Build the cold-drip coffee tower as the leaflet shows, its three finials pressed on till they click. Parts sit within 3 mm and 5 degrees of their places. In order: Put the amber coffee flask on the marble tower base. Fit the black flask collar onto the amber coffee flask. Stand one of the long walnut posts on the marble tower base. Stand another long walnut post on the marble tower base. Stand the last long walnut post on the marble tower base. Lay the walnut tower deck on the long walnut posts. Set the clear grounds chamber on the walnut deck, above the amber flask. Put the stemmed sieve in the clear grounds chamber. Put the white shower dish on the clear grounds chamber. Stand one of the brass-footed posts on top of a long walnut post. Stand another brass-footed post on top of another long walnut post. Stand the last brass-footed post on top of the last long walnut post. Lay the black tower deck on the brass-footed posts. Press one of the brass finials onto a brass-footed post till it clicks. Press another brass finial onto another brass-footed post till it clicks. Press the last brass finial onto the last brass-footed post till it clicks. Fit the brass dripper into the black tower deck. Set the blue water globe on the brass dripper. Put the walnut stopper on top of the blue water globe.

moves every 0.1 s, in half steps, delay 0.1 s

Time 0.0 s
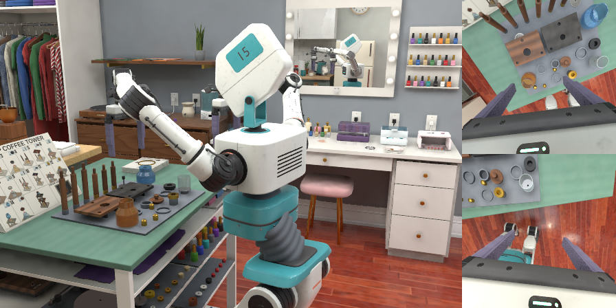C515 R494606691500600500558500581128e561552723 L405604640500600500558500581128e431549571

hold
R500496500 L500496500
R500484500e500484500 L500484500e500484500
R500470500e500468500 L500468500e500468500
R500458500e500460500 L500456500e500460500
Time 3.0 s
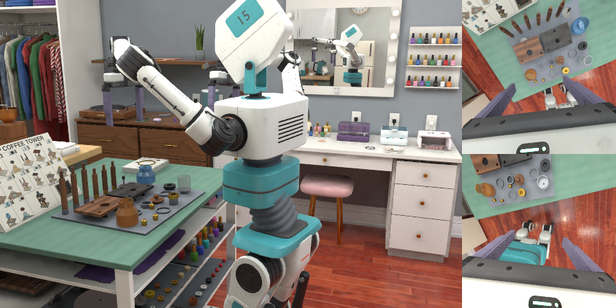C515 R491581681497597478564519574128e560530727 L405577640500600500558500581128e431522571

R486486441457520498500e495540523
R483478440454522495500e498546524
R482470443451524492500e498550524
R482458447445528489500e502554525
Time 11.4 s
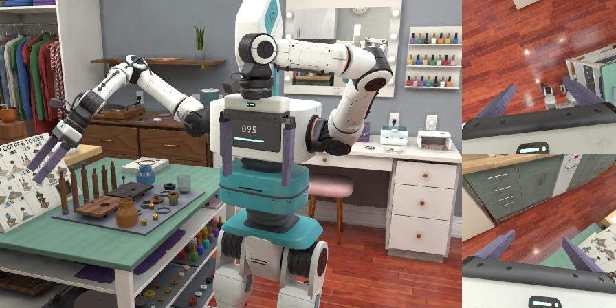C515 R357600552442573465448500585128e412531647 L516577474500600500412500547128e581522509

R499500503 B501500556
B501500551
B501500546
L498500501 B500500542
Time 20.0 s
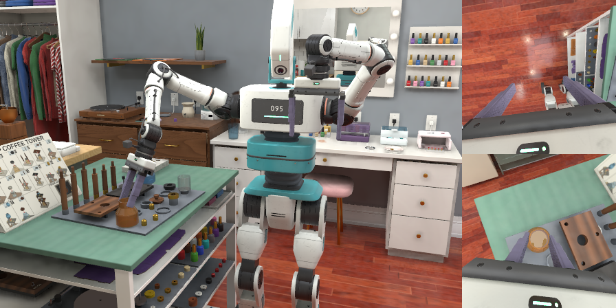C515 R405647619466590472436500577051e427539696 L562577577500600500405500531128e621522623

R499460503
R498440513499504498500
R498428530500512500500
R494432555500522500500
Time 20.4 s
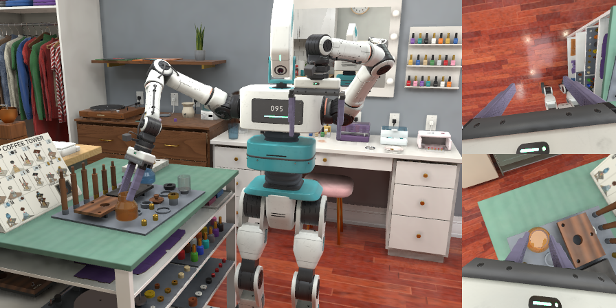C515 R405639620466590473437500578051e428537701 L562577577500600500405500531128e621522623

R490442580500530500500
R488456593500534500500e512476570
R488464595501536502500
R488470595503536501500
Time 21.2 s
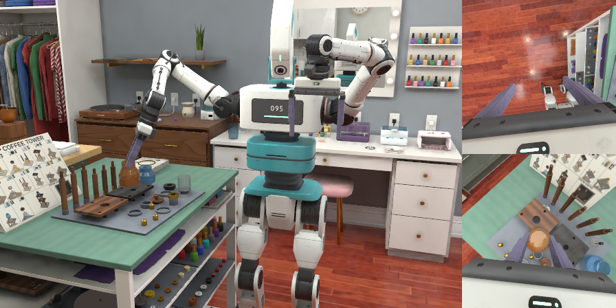C515 R401621654458590489476501597051e432529731 L562577577500600500405500531128e621522623

R489486597503536501500e537476544
R489488597500536500500e535484547
R489488597500538500500e525502555
R491490596503538501500e523508553
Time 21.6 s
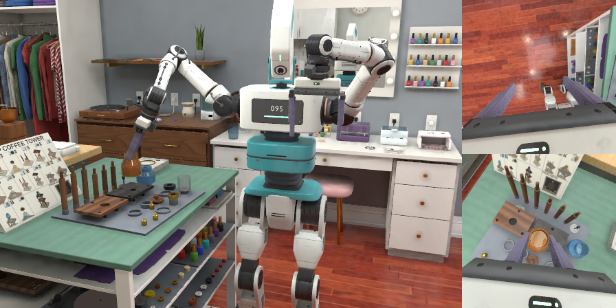C515 R398618678457590503507501600051e440524743 L562577577500600500405500531128e621522623

R491492596503536501500e523512553
R491492596502536499500e522520558
R493494596502536499500e523522553
R493494596503536501500e522524552
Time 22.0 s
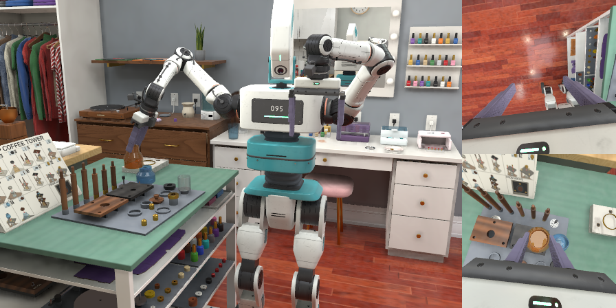C515 R396616696459590513531500595051e445528756 L562577577500600500405500531128e621522623

R492494594501536502500e524528551
R494498593500536500500e526524544
R495500595502536499500e526522540
R492498594503536501500e525522536
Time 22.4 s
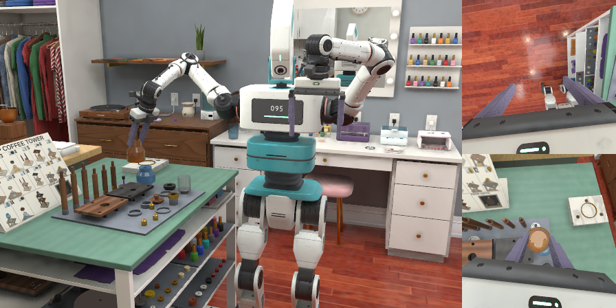C515 R394616720465590525559500581051e451533767 L562577577500600500405500531128e621522623

R494500593503534501500e525526536
R496502592500534500500e524526532
R494504593500536500500e523514524
R494506593502536499500
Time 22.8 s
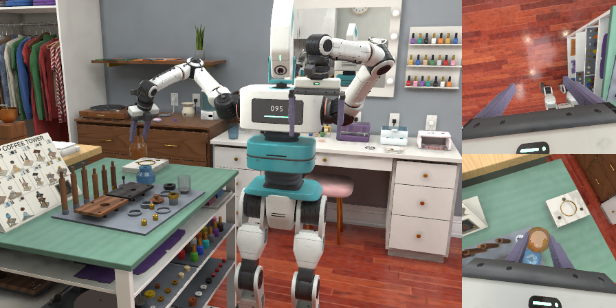C515 R393616741473590534578500562051e457539776 L562577577500600500405500531128e621522623

R495506591503536501500
R495508591501534502500
R495510591500534500500
R495512591502536499500
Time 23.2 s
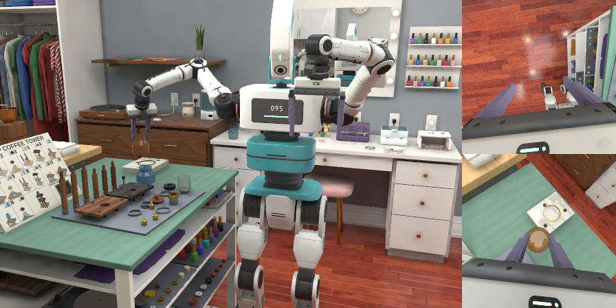C515 R391618762484590540593500538051e461539778 L562577577500600500405500531128e621522623

R495516591503536501500
R495520589501534502500
R497524588501534502500
R497534584502532499500
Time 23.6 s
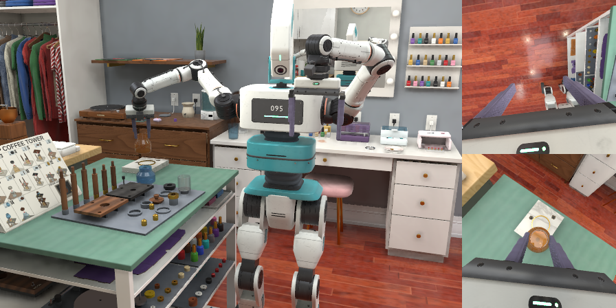C515 R390622782496590543599500511051e461541779 L562577577500600500405500531128e621522623

R495542576502530499500
R494544557503522501500
R498544537501514502500
R500534517
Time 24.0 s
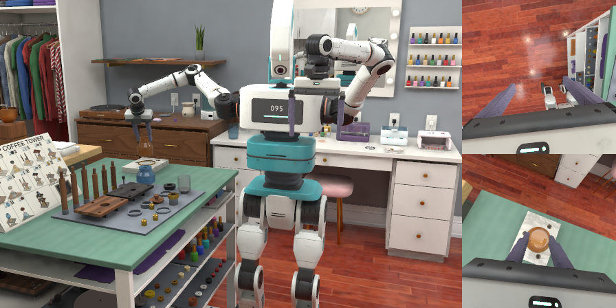C515 R389631799506590544599499488051e456547779 L562577577500600500405500531128e621522623

R499522504
R499510498
R499502498500500500500
hold
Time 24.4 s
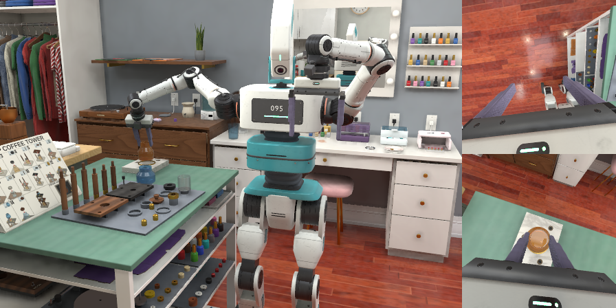C515 R389636801506590544599500486051e455550780 L562577577500600500405500531128e621522623

hold
hold
R502504495
R506510492
R506512494
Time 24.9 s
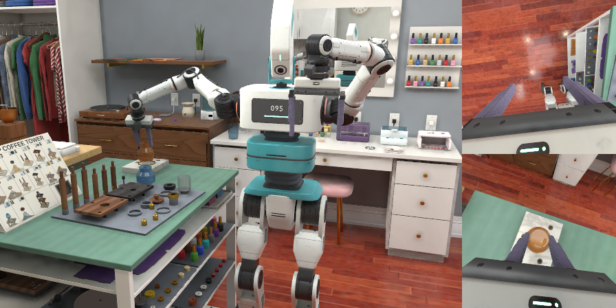C515 R389637800507590544599500486051e455550780 L562577577500600500405500531128e621522623

R503512497
R501512497
R499512498
R500510500
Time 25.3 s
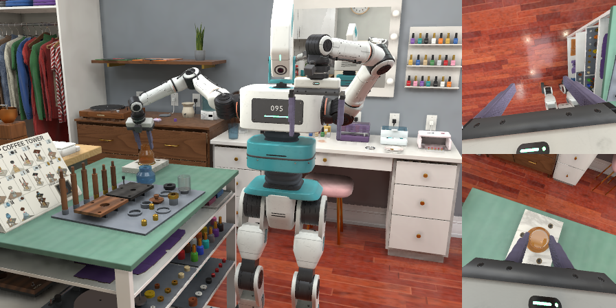C515 R390640800507590543599500486051e455550780 L562577577500600500405500531128e621522623

R501508502
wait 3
R500502500500500500511
hold
hold
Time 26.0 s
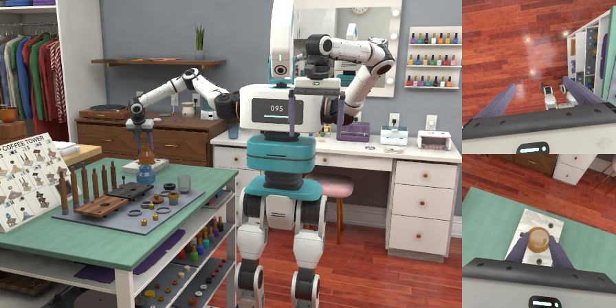C515 R390642800507590544599500486051e454551780 L562577577500600500405500531128e621522623

hold
hold
hold
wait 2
R500484500
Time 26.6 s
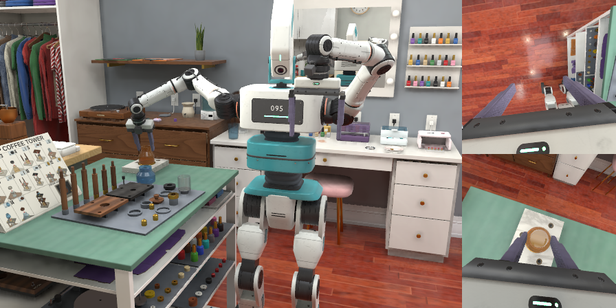C515 R390642800507590544599500486062e454551780 L562577577500600500405500531128e621522623

R500466500
R501452496
R499448485
R499456460496494499500
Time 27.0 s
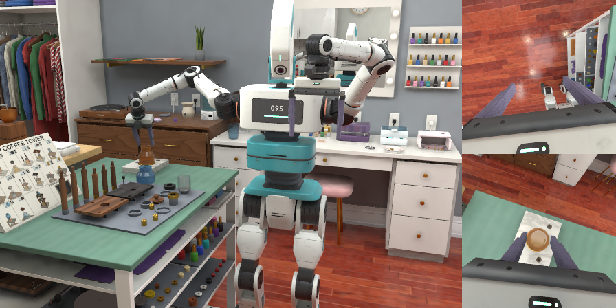C515 R390634799506590543599500486062e456549780 L562577577500600500405500531128e621522623

R501468430492490501500
R504480408490486501500
R508488396487484500500
R515494391487484500500
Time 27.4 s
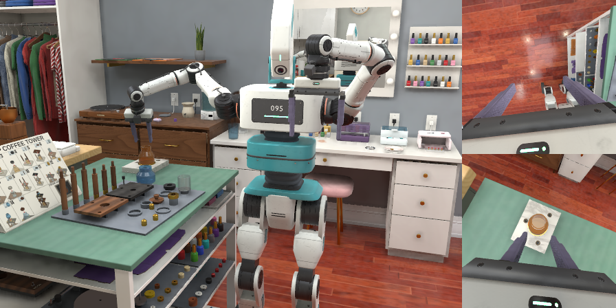C515 R391627782502592538600500495062e458544779 L562577577500600500405500531128e621522623

R520498393485484501500
R527500393485484499500
R531504394484484497500
R539508398484482497500
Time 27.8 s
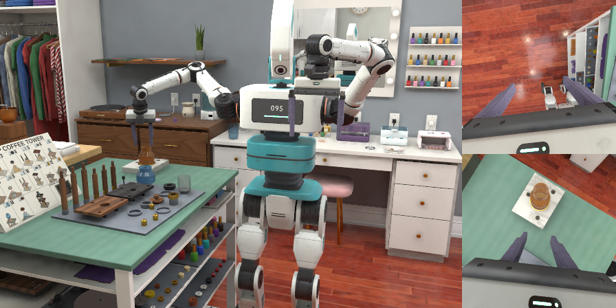C515 R396627758498596529600500507062e459543779 L562577577500600500405500531128e621522623

R546510400484482497500
R551512404484482497500
R556516406484482497500
R562522411483482495500e496518506
